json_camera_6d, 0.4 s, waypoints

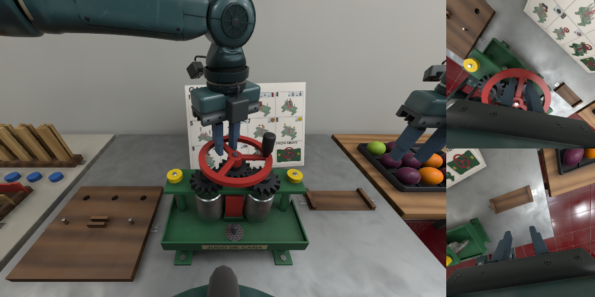R 372 12 345, 0 79 62, 100 6 -8, 37. L 6 -5 356, 1 79 61, 87 -30 38, 22. Base. Head 0 38. Camera 433, 0 -79 -61
{"right": {"position": [0.372, 0.012, 0.345], "rotation": [0.094, -0.617, 0.782, 0.996, 0.056, -0.075], "gripper": 0.037}, "left": {"position": [0.006, -0.005, 0.356], "rotation": [-0.487, -0.532, 0.693, 0.874, -0.302, 0.381], "gripper": 0.022}, "base": [0.000, 0.000, 0.000], "head": [0.002, 0.660]}

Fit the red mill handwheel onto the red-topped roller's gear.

{"right": {"position": [0.372, 0.011, 0.345], "rotation": [0.094, -0.617, 0.782, 0.996, 0.056, -0.075], "gripper": 0.037}, "left": {"position": [0.006, -0.010, 0.352], "rotation": [-0.486, -0.532, 0.693, 0.874, -0.302, 0.381], "gripper": 0.022}, "base": [0.000, 0.000, 0.000], "head": [0.000, 0.660]}
